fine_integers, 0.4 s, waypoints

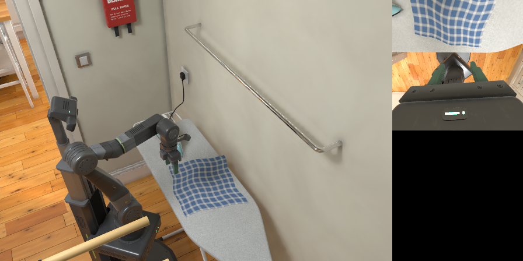R 240 162 1111, 0 -1 -100, 78 -63 1, 62. Camera 732 -902 2372, -24 70 -67, 95 31 -3
24047,16168,111126,28272,13438,-85,6158

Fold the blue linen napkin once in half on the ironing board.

20272,24482,106779,25885,17737,-95,4760
